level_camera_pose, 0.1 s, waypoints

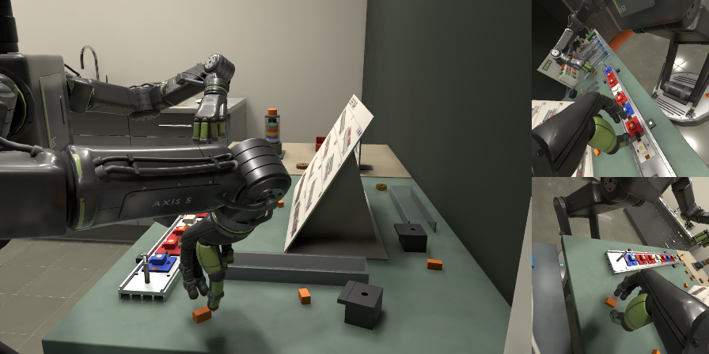R -87 326 536, 0 100 -1, -59 1 81, 25, tips 15 27 124, 23 67 126, 6 67 125, -10 40 66, -21 39 60. L -153 233 1074, 0 100 0, 14 0 99, 26, tips 15 -26 124, 24 -67 125, 6 -67 125, -10 -41 66, -21 -39 60. Base. Camera 368, 0 28 96, 100 0 0
R478582384500600499441501581025t500500500i500500500m500500500r500500500l500500500 L462558518500600500514500599026t500500500i500500500m500500500r500500500l500500500 B500500500

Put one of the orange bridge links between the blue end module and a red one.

R478582384499600500442500581026t500500501 L462558518499600500514500599025 B501500500
